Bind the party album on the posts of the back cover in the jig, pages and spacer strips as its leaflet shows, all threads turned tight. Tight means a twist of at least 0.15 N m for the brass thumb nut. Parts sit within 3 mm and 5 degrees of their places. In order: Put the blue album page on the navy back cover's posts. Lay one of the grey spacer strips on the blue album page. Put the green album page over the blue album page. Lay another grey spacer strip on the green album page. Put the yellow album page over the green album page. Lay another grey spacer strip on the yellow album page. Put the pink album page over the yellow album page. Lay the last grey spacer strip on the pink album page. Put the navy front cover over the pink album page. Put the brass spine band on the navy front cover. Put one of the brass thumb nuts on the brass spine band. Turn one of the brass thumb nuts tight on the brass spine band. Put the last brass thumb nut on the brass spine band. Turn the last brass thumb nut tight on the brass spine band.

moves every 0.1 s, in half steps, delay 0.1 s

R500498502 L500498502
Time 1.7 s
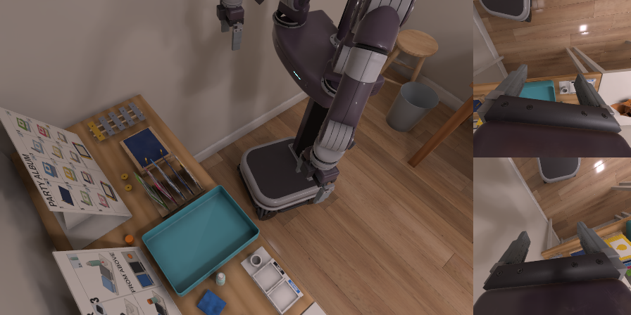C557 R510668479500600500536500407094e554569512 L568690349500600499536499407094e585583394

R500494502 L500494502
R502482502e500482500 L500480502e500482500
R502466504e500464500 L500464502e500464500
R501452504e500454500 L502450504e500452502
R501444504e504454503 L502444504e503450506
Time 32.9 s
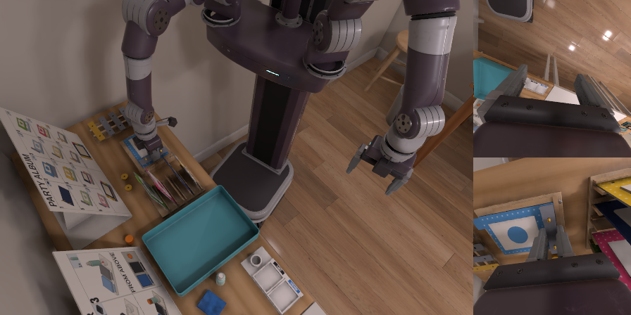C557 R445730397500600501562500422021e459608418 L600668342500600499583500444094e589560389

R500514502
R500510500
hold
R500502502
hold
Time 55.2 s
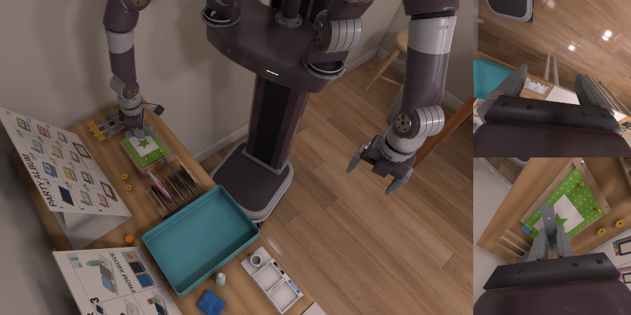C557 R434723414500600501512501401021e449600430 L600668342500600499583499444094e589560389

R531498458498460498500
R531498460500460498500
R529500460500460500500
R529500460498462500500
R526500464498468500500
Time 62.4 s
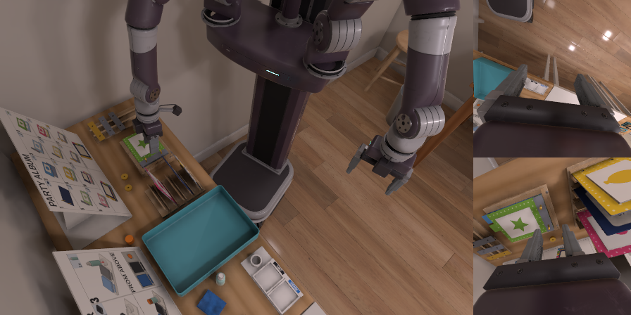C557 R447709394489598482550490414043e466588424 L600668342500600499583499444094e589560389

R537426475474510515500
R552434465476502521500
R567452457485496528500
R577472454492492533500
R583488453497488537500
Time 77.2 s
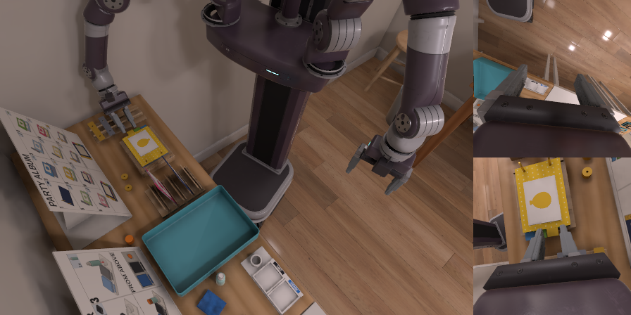C557 R418728426536583457422501437032e427618460 L600668342500600499583499444094e589560389

R475502529530496514500
R472504532533496518500
R470508534531496522500
R468508534529496525500
R466508535528498527500
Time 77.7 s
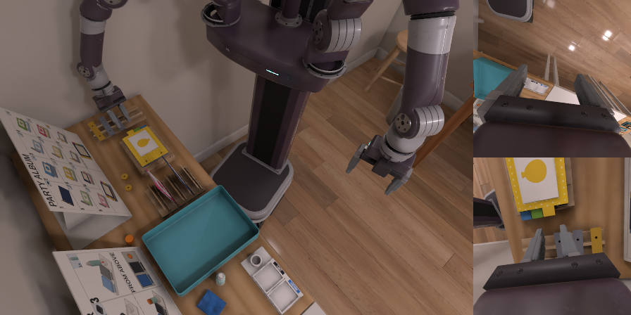C557 R412730433526594479423506436032e428614456 L600668342500600499583499444094e589560389

R464508535526500527500
R468508530521500526500
R471508526515500522500
R480508517508502515500
R489510511505502509500
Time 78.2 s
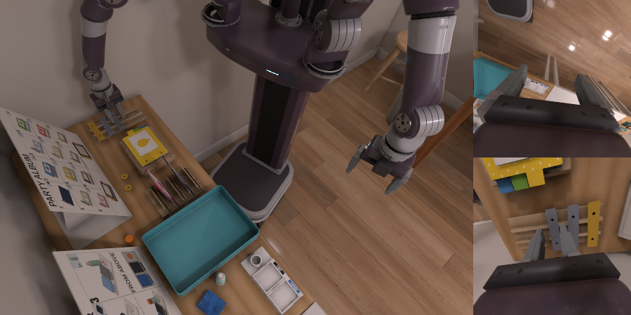C557 R403732441505600498423503436032e429613453 L600668342500600499583499444094e589560389

R497508506
R501504504
R500500502
hold
hold
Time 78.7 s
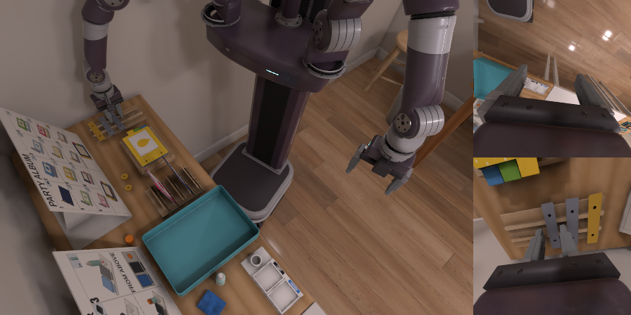C557 R402734442501600500422501437032e429614453 L600668342500600499583499444094e589560389

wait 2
R500504502500500502500
R500510502
R502516500
R502516500
R502514502
R500510502500500502500
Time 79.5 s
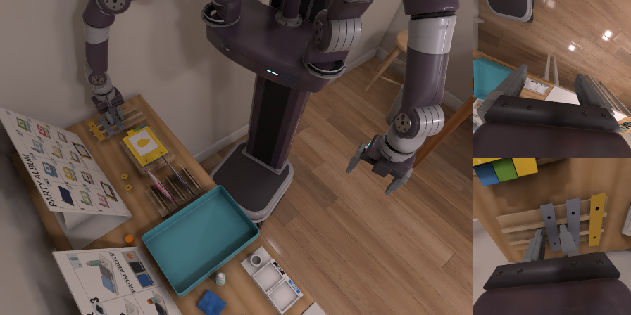C557 R402737442501600501422501437032e429618453 L600668342500600499583499444094e589560389

R500506502
hold
hold
hold
hold
R502500502
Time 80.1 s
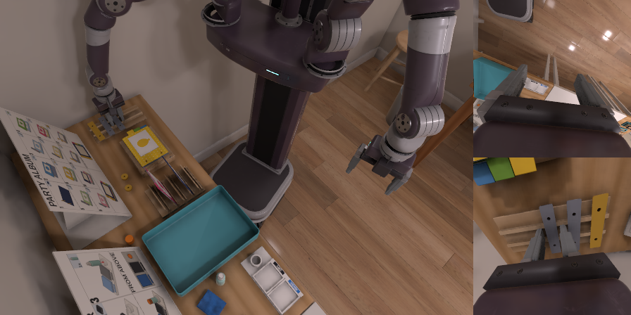C557 R402738442500600501422500437032e429618453 L600668342500600499583500444094e589560389

hold
hold
R502500502500500500468
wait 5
R502492500
R504484499500496500500
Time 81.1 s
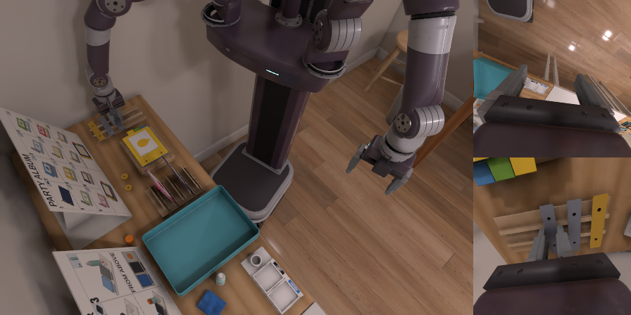C557 R402738442500600501422500437021e429618453 L600668342500600499583500444094e589560389

R507468493500490500500
R515456488500484500500
R522446479500476500500
R529444472500470498500
R534454465500464498500
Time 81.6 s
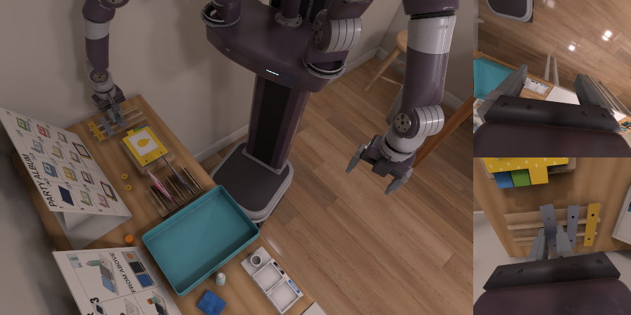C557 R405730440499600501430500429021e431609451 L600668342500600499583499444094e589560389

R536468465500462498500
R538482463500462498500
R539492461500462500500
R541498461500462500500
R541498461500462500500
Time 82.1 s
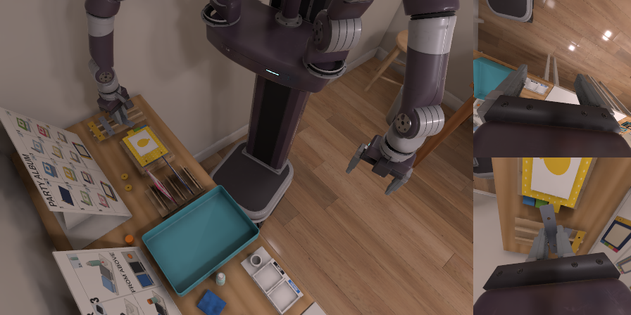C557 R414723430500600501457501410021e437602443 L600668342500600499583499444094e589560389

R540498463500462498500
R540498463500462498500
R540500463498462498500
R540500463498462500500
R538498465500462500500
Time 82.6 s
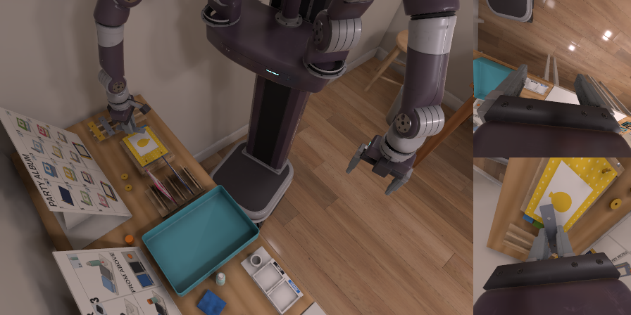C557 R424723419500600501490501400021e444601435 L600668342500600499583499444094e589560389

R538498465500462500500
R538498463500462500500
R538500463500462498500
R538498463500462498500
R538498465498462498500
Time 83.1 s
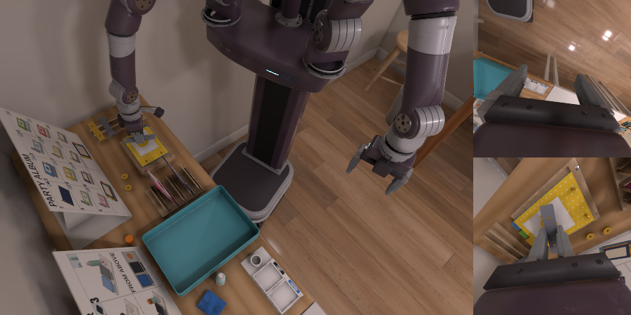C557 R434723409499600501525501403021e451601427 L600668342500600499583500444094e589560389

R538498465498462500500
R536500465500464500500
R530502470500470500500
R525504477500474500500
R516504486498482498500
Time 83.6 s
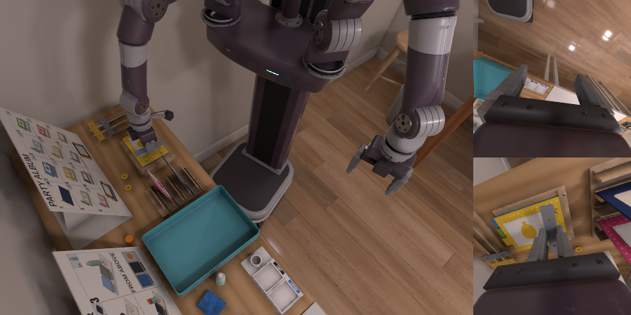C557 R443723400499600501554501416021e459602421 L600668342500600499583500444094e589560389

R509502493498490498500
hold
hold
hold
hold
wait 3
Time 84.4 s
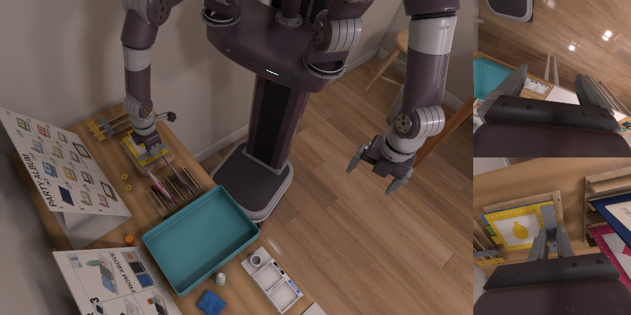C557 R445724397500600500562500421021e460603420 L600668342500600499583500444094e589560389

R500504502
R500508502
R500508502
R500504502
R500502502
hold
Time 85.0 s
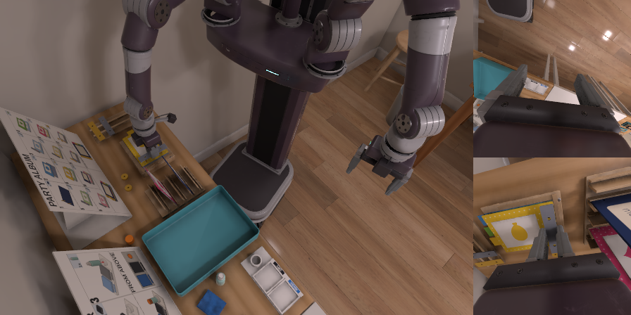C557 R445726397500600500562500421021e460604419 L600668342500600499583500444094e589560389

R500500502
R500502502
R500506502
R498508502
R496510502
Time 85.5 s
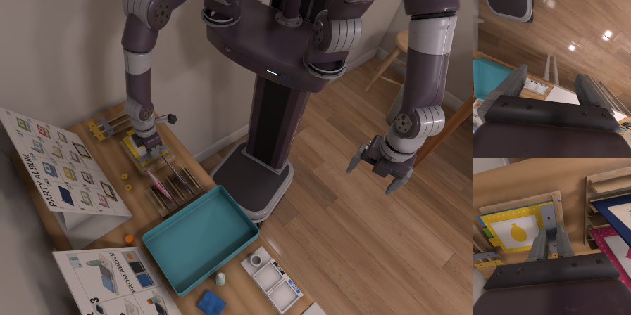C557 R445727397500600500562500421021e460606419 L600668342500600499583500444094e589560389

R496508502
R498506502
R502504502
R506502501
hold
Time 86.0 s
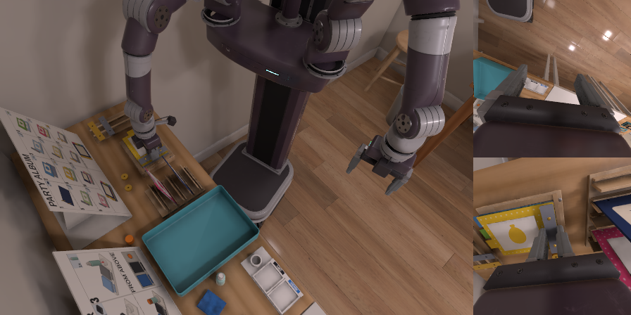C557 R445729397500600500561500421021e460607419 L600668342500600499583500444094e589560389

R502500504
R499500506500500500500
R498500502
R498498498
R498500498
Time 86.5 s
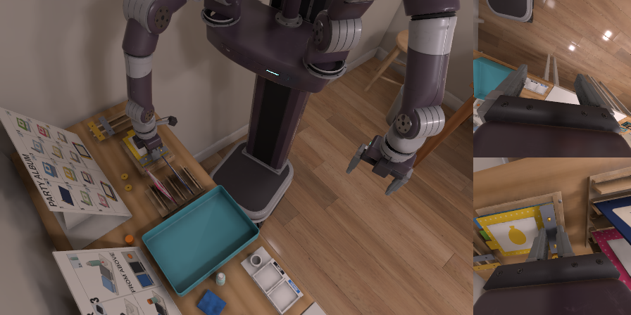C557 R445729397500600500562500421021e460607419 L600668342500600500583500444094e589560389

R498502502
R501502504
R501500504
hold
hold
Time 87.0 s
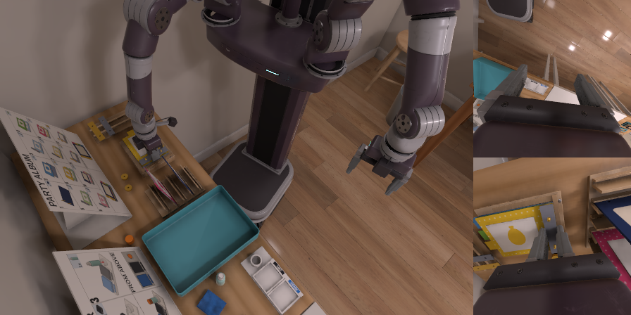C557 R445730397500600500562500421021e460608419 L600668342500600499583500444094e589560389

hold
R500502502
R500506502
R498508502
R498508502
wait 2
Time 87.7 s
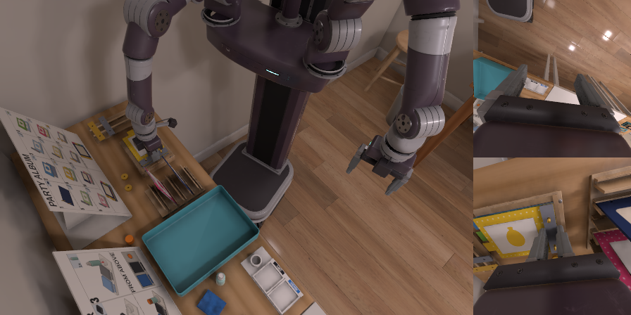C557 R445731397500600500562500421021e460610419 L600668342500600499583500444094e589560389

hold
R500500502500500500511
hold
hold
hold
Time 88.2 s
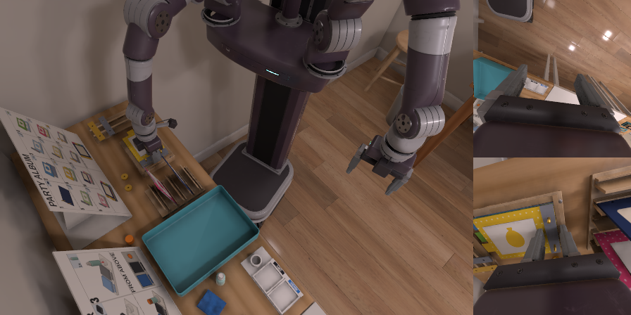C557 R445732397500600500562501421032e460610419 L600668342500600499583500444094e589560389

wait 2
R500490502500500500503
R500478502500500500508
R500458498496502502500
R501440496491506505500
R501420490483510508500
R502408486477514511500
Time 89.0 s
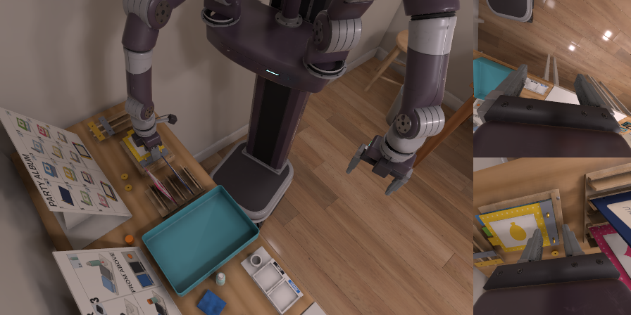C557 R445724396498600497560499420040e461602420 L600668342500600500583500444094e589560389

R507406475471514514500
R512408464468512516503
R520420451470506516500
R529436440472500516500
R532458431480494521500
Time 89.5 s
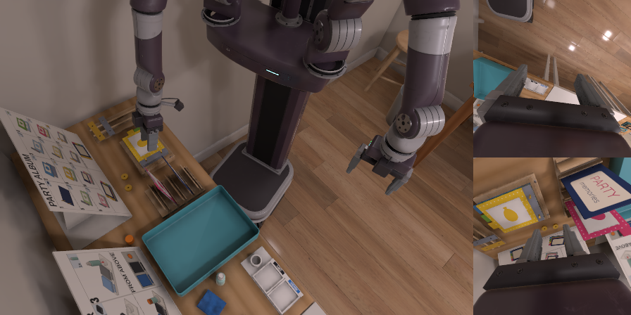C557 R448701388484595474553486416043e469582425 L600668342500600500583500444094e589560389

R534476431489494528500
R535488427494496531500
R542494418494496535500
R544496416496496533500
R541500424498498529500
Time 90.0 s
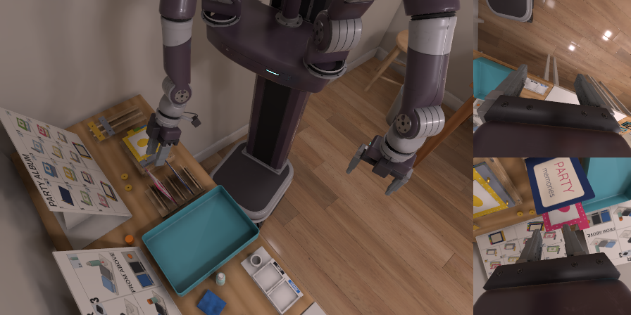C557 R458695367461584463560493420043e489584414 L600668342500600499583499444094e589560389

R531502440499498520500
R517504460500500512500
R507504477499500506500
R501504490
hold
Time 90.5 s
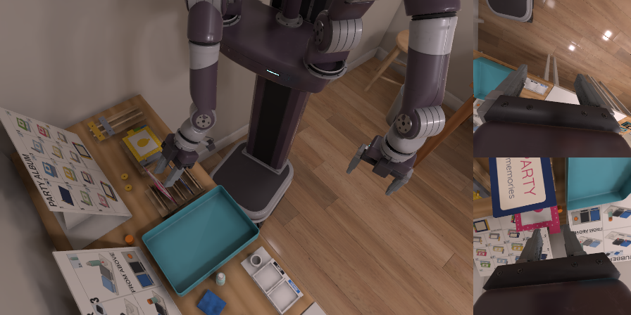C557 R463696354450578463561501421043e496591410 L600668342500600499583500444094e589560389

hold
R500498500
hold
hold
R499498504
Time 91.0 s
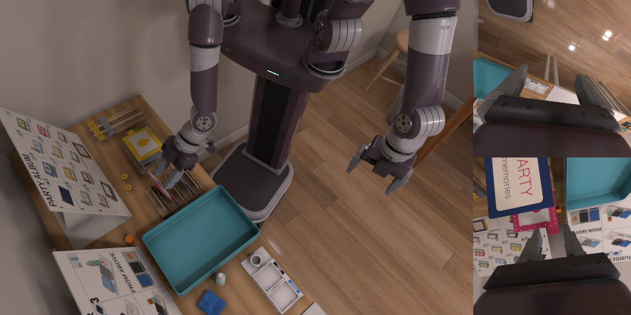C557 R463697354450578462561501421043e496591410 L600668342500600500583500444094e589560389

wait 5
R499498504
hold
hold
hold
R496502501498500500497
R494506499
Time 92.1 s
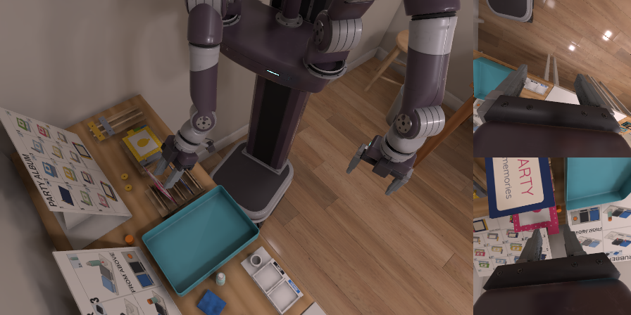C557 R463696354450578462561500421042e495591410 L600668342500600499583500444094e589560389

R492512497
R489514495500498500500
R489514495
R491510495
R494506499500500500497
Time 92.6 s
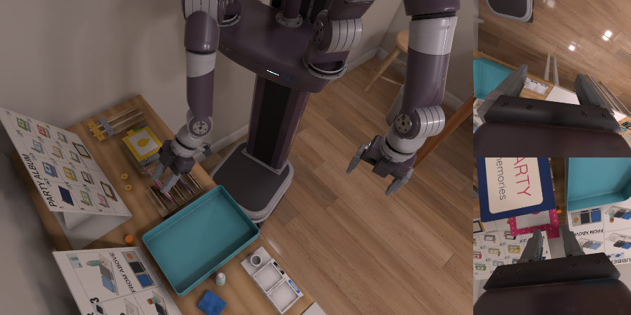C557 R460700352450578461562500421040e494595408 L600668342500600499583500444094e589560389

R496504501500500500497
hold
hold
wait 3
R498498502498500500463
hold
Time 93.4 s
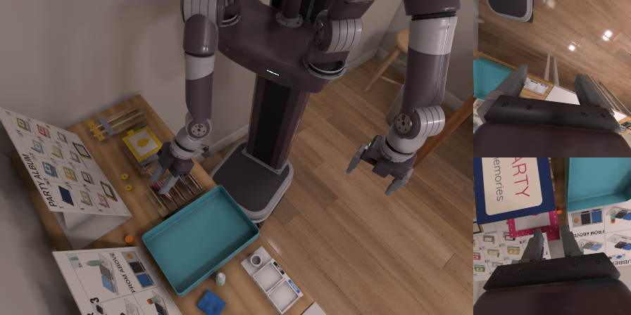C557 R460701352450578462562500421037e493596408 L600668342500600499583500444094e589560389

hold
hold
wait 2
R498490502
R496478501
R492460497
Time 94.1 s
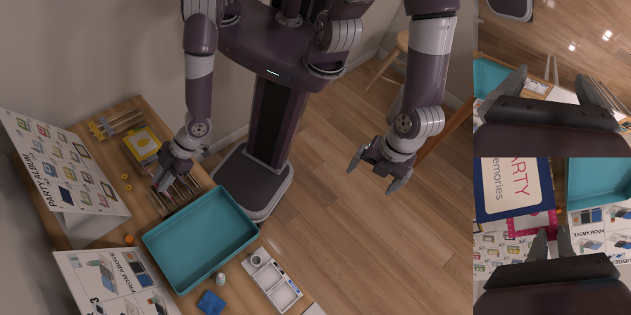C557 R460699351450577461562500421023e493595409 L600668342500600500583500444094e589560389

R488446498
R480440504
R472444516
R458454536
R445466555
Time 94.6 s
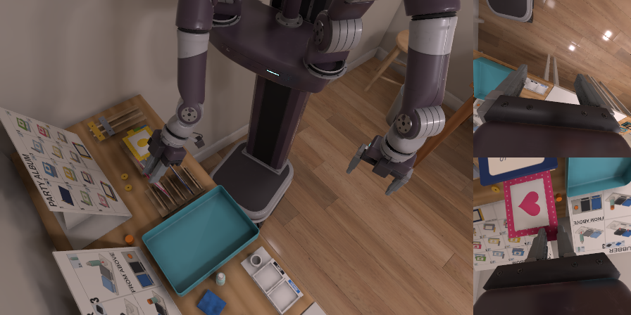C557 R455687352450577461562500422023e491586412 L600668342500600500583500444094e589560389

R437476573
R434484581500502498500
R437488578497506492500
R442490570494512487500
R451494561490516481500
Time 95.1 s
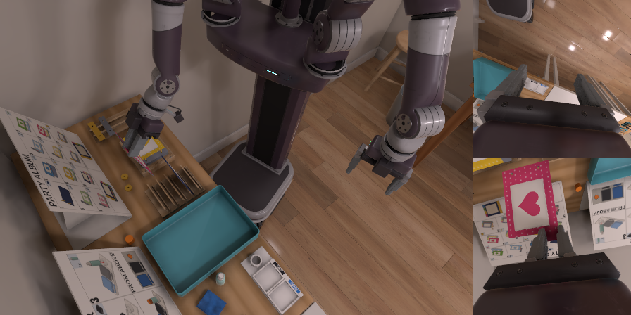C557 R439682370452579460560496420023e480576422 L600668342500600500583500444094e589560389

R456496552487518475500
R462500547486520471500
R463502545490522469500
R465506545492526471500
R465508545496528472500
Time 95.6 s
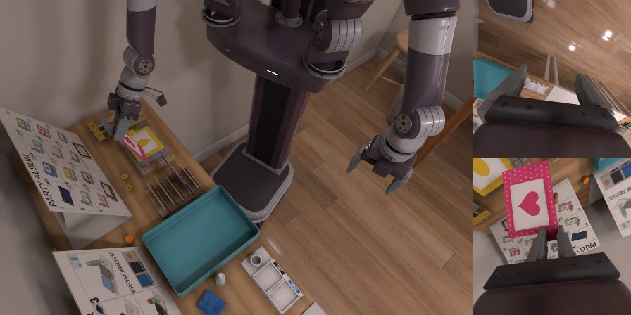C557 R429682383464584459541475412023e469572432 L600668342500600500583500444094e589560389

R469510544501528476500
R474512546505530477500
R477514541507530479500
R479518539511530478500
R480522537511530476500
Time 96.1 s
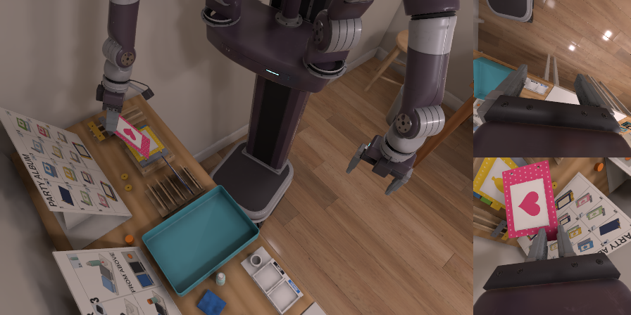C557 R422685393474592470511472405023e462573437 L600668342500600499583500444094e589560389

R484526534509530477500
R486530532507528475500
R490532530502526471500
R492534531498526470500
R492534533496526470500
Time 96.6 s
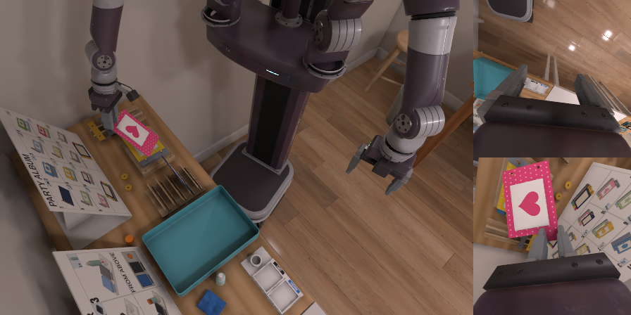C557 R418694402493598481478480405023e452581439 L600668342500600499583500444094e589560389

R494534535496524470500
R496536535496524470500
R499538536495524472500
R501540538493526473500
R505540540492526471500
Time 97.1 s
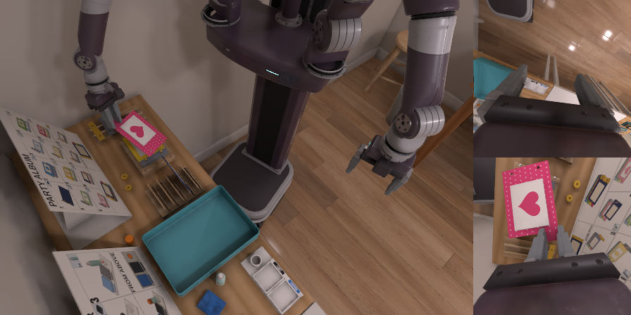C557 R417703410512596477455484412023e443589443 L600668342500600499583500444094e589560389

R507540539492526471500
R509540537491524473500
R513540537491524473500
R519540536491526473500
R521538536489524473500
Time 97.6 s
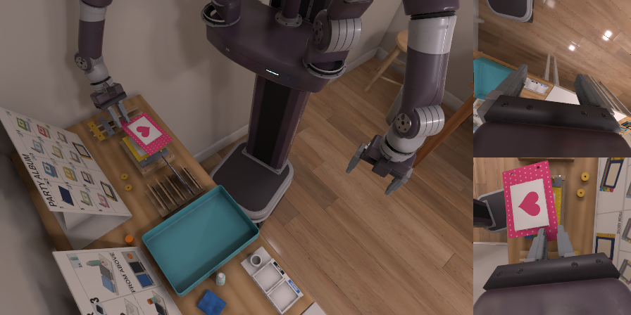C557 R420715420531588463431494428023e432604454 L600668342500600499583500444094e589560389

R518534530489522477500
R515530524492518483500
R512522517495512489500
R507516509497506494500
R504508503
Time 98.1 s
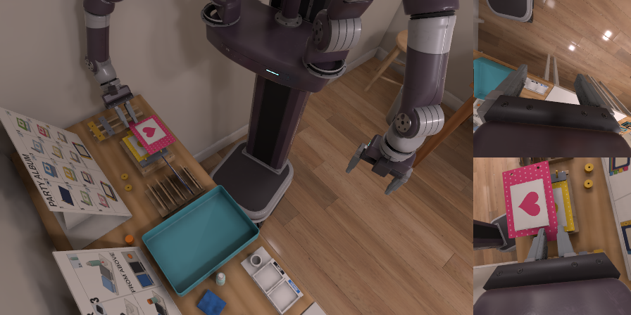C557 R423723425537580453421500438023e428613461 L600668342500600499583499444094e589560389

R502504502
hold
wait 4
R502498500
hold
hold
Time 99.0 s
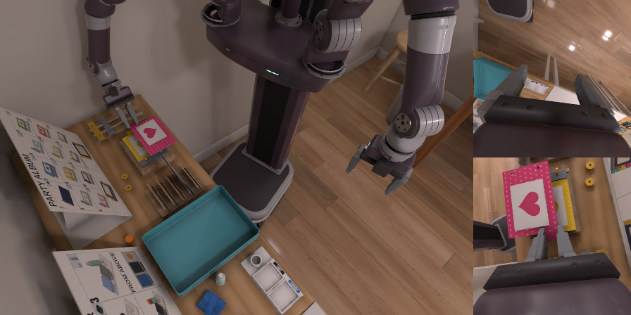C557 R423723425537580453421500438023e428614461 L600668342500600499583499444094e589560389

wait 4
R496500497
R489500491500500498500
R480502482
R473504477
R473504477
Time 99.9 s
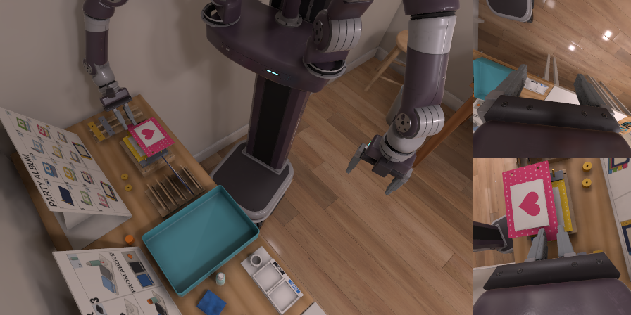C557 R421724423538580453421501438023e428616460 L600668342500600499583500444094e589560389

R478504483
R487502490
R493500495
R498500500500500500500
hold
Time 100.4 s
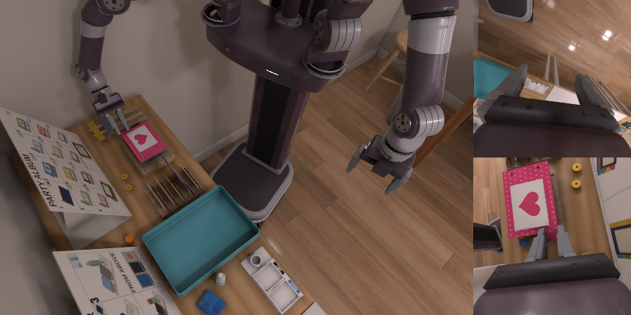C557 R416725419538580453421500438023e428620458 L600668342500600499583499444094e589560389

R500502502
R502502502
R502506502
R502508502
R498508502
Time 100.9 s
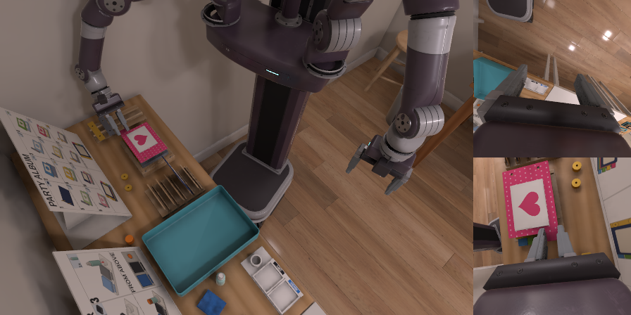C557 R416726419538580453422501438023e427622458 L600668342500600499583499444094e589560389

R498508500
R500506500
R504504501
R506502501
R508502503
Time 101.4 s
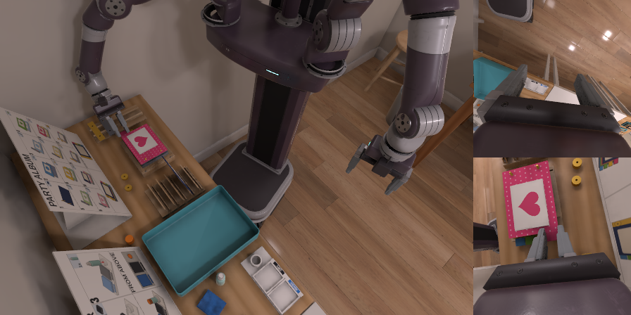C557 R416728419538579453421501438023e427624458 L600668342500600499583499444094e589560389

R504500503
R501500504
R500500500
R499500494
R501502496
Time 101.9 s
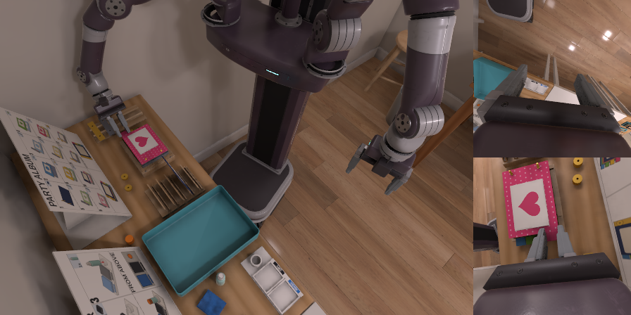C557 R416729419538580453421501438023e427624458 L600668342500600499583499444094e589560389

R500502502
R502502504
R502500502
hold
hold
